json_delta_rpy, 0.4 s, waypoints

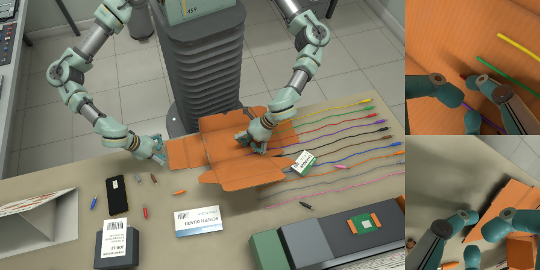R 443 -336 22, 9 46 -88, 16 87 47, 10, tips 0 0 147, 17 10 109, -17 9 108. L 528 -21 16, -9 -44 -89, -76 61 -23, 11, tips 0 -1 145, 17 -9 108, -17 -10 108. Base. Camera 926 -298 944, -47 13 -87, 38 92 -7

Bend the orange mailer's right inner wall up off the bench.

{"right": {"position": {"x": 5.0, "y": 26.3, "z": -7.7}, "rotation": {"roll": -1.3, "pitch": 0.4, "yaw": 0.0}, "grip": 0.08, "index": {"index_x": -0.3, "index_y": 0.5, "index_z": -0.1}, "middle": {"middle_x": 0.2, "middle_y": -0.3, "middle_z": 0.5}}, "left": {"position": {"x": -5.4, "y": 0.3, "z": -16.6}, "rotation": {"roll": 0.8, "pitch": 0.9, "yaw": -0.2}, "grip": 0.21, "thumb": {"thumb_x": 0.0, "thumb_y": 30.4, "thumb_z": 10.5}, "index": {"index_x": -0.5, "index_y": -0.4, "index_z": -0.3}, "middle": {"middle_x": -0.1, "middle_y": 0.0, "middle_z": -0.1}}, "base": {"forward": 0.0, "left": 0.1, "turn_left": 0.0}}
